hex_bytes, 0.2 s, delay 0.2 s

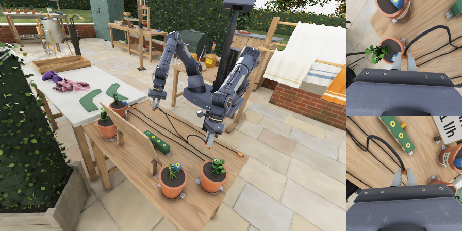R -74 566 892, -14 97 -21, -96 -19 -22, 14. L 219 550 575, -13 94 -32, -16 30 94, 14. Base. Camera 759, 5 57 82, 100 -8 0

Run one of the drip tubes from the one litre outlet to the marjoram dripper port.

A1273E89080B9538D6FF19BE7938617FA92369DFF0800800800
